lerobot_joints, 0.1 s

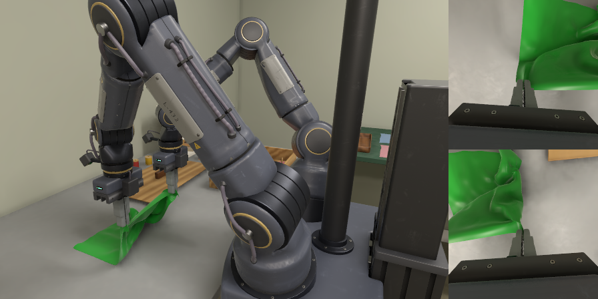R joints -19 39 6 103 -29 50 45, 434 -55 127, 0 0 -100, 0 -100 0, 2. L joints -8 32 5 109 -31 48 34, 433 151 128, 1 0 -100, 0 -100 0, 2. Torso joints 530. Base. Camera -66 627 510, 42 -86 -30, -90 -44 1
{"right_j1.pos": -19.3, "right_j2.pos": 39.3, "right_j3.pos": 5.8, "right_j4.pos": 103.0, "right_j5.pos": -29.4, "right_j6.pos": 50.2, "right_j7.pos": 45.1, "right_grip.pos": 2, "left_j1.pos": -7.5, "left_j2.pos": 31.5, "left_j3.pos": 4.7, "left_j4.pos": 108.5, "left_j5.pos": -30.8, "left_j6.pos": 48.3, "left_j7.pos": 33.9, "left_grip.pos": 2, "t1.pos": 530.0, "forward.pos": 0.0, "left.pos": 0.0, "turn_left.pos": 0.0}

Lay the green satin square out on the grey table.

{"right_j1.pos": -20.6, "right_j2.pos": 40.6, "right_j3.pos": 4.1, "right_j4.pos": 108.5, "right_j5.pos": -31.3, "right_j6.pos": 43.9, "right_j7.pos": 48.9, "right_grip.pos": 3, "left_j1.pos": -8.1, "left_j2.pos": 32.6, "left_j3.pos": 2.8, "left_j4.pos": 114.3, "left_j5.pos": -33.4, "left_j6.pos": 41.8, "left_j7.pos": 37.3, "left_grip.pos": 3, "t1.pos": 529.9, "forward.pos": 0.0, "left.pos": 0.2, "turn_left.pos": 0.0}
